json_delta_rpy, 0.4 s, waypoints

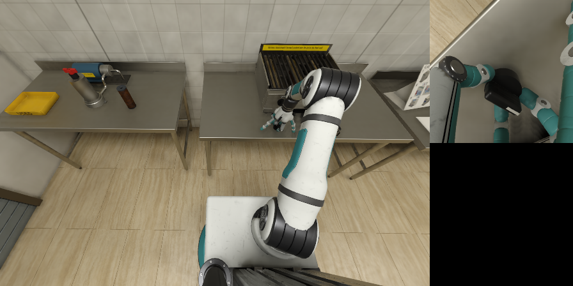R 641 -194 28, 0 0 -100, 100 -7 0, 37, tips 0 -26 146, 100 -33 140, 17 22 146, -15 20 146, -90 -29 145. Base. Camera 13 186 803, 54 0 -84, 1 -100 0

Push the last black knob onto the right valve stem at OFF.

{"arm": {"position": {"x": -0.4, "y": 0.4, "z": -11.2}, "rotation": {"roll": 0.0, "pitch": 0.1, "yaw": 0.0}, "grip": 0.14, "thumb": {"thumb_x": 0.0, "thumb_y": 3.0, "thumb_z": -1.0}, "index": {"index_x": -0.2, "index_y": 0.2, "index_z": 0.4}, "middle": {"middle_x": -2.0, "middle_y": -2.0, "middle_z": -1.0}, "ring": {"ring_x": 1.0, "ring_y": -2.0, "ring_z": -1.0}, "little": {"little_x": 0.5, "little_y": 0.1, "little_z": 0.2}}, "base": {"forward": -0.1, "left": 0.0, "turn_left": 0.0}}
